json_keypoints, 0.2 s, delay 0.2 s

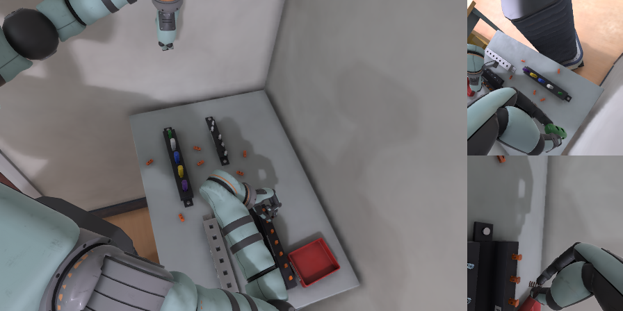R 395 -383 70, -21 -60 -77, 94 -34 1, 0, tips 13 30 104, 13 48 105, 6 36 61. L 594 24 319, 48 32 -82, 69 44 58, 5, tips 12 -27 105, 13 -51 106, 6 -38 53. Base. Camera 40 -359 865, 51 15 -85, 41 -91 9
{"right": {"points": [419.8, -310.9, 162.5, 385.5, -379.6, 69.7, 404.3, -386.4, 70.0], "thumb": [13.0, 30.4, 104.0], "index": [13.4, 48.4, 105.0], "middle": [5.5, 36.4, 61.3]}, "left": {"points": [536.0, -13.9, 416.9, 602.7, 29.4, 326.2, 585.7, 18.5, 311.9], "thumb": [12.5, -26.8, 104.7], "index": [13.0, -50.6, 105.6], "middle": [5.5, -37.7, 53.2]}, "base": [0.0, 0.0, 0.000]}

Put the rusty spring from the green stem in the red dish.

{"right": {"points": [407.7, -417.8, 157.0, 356.3, -472.7, 62.9, 372.8, -484.4, 63.0], "thumb": [12.9, 30.5, 103.9], "index": [13.0, 48.3, 104.6], "middle": [5.5, 36.3, 61.1]}, "left": {"points": [536.2, -13.8, 416.7, 601.2, 28.5, 324.6, 587.5, 19.7, 313.1], "thumb": [12.8, -35.1, 102.6], "index": [14.4, -41.8, 102.7], "middle": [5.5, -37.8, 53.4]}, "base": [0.1, 0.0, 0.000]}
